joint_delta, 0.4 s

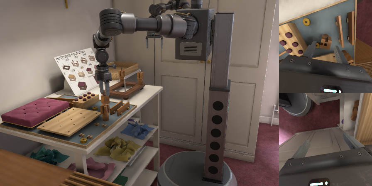R joints 127 57 -126 122 -77 14 -119, 429 -400 253, 0 0 -100, 100 -1 0, 110. L joints 103 46 -125 105 -63 2 22, 493 364 117, 0 0 -100, -83 56 0, 60. Torso joints 777. Base. Camera -171 1551 575, 34 -88 -33, -94 -35 -3

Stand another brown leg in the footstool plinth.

R503500501500498503500500 L432498525468515464480500 T498 B500500500
